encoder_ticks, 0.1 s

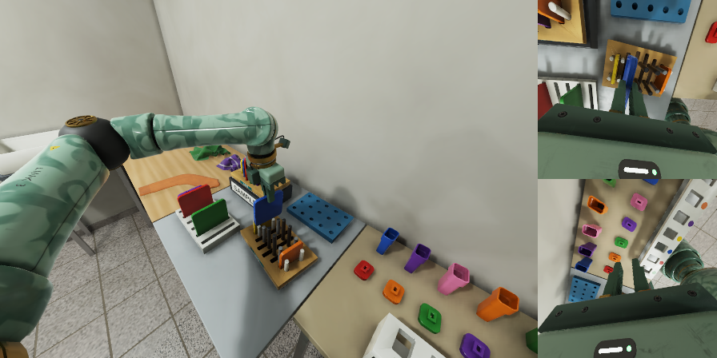R joints 137 60 -109 111 -110 118 -94, 450 -304 284, 0 -1 -100, -98 -21 0, 18. L joints 112 39 -97 97 125 -98 52, 551 176 195, 11 -8 -99, -57 -82 0, 8. Torso joints 259. Base. Head 21 35. Camera 182 32 531, 76 30 -57, 36 -93 0
3604,2733,807,3307,801,3389,984,18,3318,2497,947,3148,3472,934,2643,8,259,0,0,2048,2291,2444

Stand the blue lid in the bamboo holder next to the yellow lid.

3604,2733,807,3307,801,3389,984,18,3294,2496,946,3145,3449,952,2633,0,259,0,0,2048,2291,2444
